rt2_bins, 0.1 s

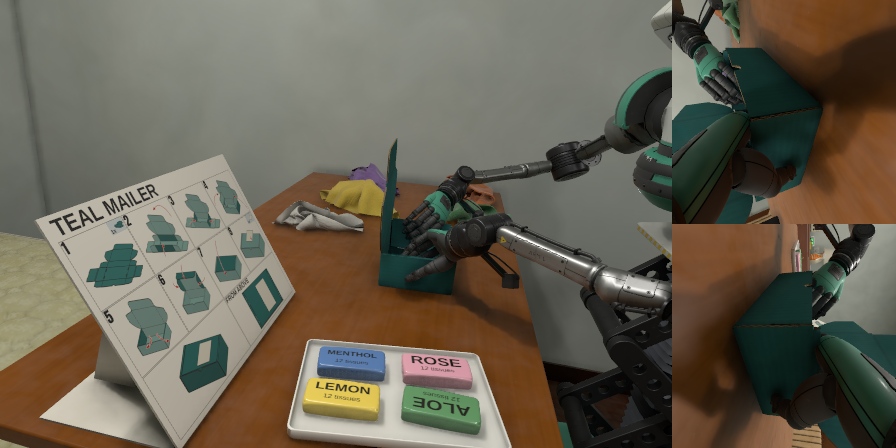R 560 -112 35, 69 26 -68, -21 96 16, 18, tips 15 33 122, 21 67 125, 4 65 124, -12 64 121, -27 66 109. L 536 110 32, 73 2 -68, 5 100 8, 3, tips 15 -39 124, 20 -57 125, 5 -56 126, -13 -54 121, -27 -55 109. Base. Camera 478 1004 434, 23 -92 -32, -96 -26 5

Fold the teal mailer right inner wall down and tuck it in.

0 128 128 127 128 128 128 251 128 130 127 128 128 128 128 128 128 128 127 128 128 128 128 128 128 128 128 128 128 255 128 128 128 128 128 128 128 128 128 128 128 128 128 128 128 128 128 128
